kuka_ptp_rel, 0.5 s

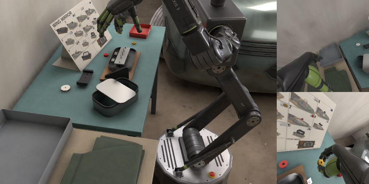R joints 108 63 -121 113 -121 91 -60, 453 -394 946, -1 1 -100, 37 -93 -1, 16, tips 16 32 124, 24 64 126, 6 63 126, -10 42 56, -22 41 51. L joints 125 54 -67 75 83 -110 19, 459 381 1353, 0 0 -100, -100 0 0, 96, tips 15 12 123, 21 -106 124, 4 -106 125, -13 -107 122, -28 -104 102. Torso joints 430. Base. Camera 474 1226 1791, -7 -77 -63, -100 8 1

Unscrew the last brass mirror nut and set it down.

R: PTP_REL {A1 -6.93, A2 -2.36, A3 -1.06, A4 -12.65, A5 4.17, A6 0.04, A7 11.68}
R: GRIP(1.8)
L: PTP_REL {A1 -0.03, A2 0.07, A3 0.02, A4 0.12, A5 0.03, A6 0.00, A7 0.05}
